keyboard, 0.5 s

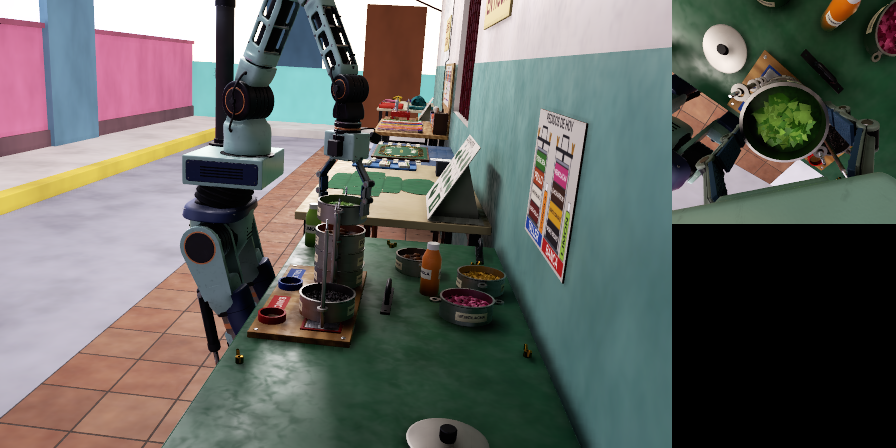R 35 336 1476, 0 100 0, 74 0 -67, 121. Base. Camera 548, 1 25 97, 100 -5 0

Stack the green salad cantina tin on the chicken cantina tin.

> f24 x10
